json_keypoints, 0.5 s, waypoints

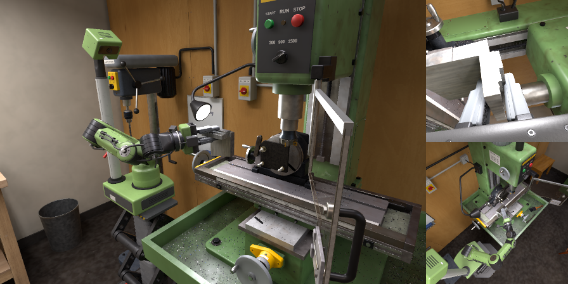R 23 -459 457, 87 -48 8, -7 4 100, 24. Camera -621 -1016 695, 71 63 -30, 66 -75 -2
{"arm": {"points": [-82.4, -401.8, 447.1, 24.0, -460.1, 434.9, 21.0, -458.5, 478.3]}}

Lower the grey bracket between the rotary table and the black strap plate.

{"arm": {"points": [14.5, -514.6, 542.9, 119.2, -576.3, 539.5, 114.7, -574.1, 577.6]}}
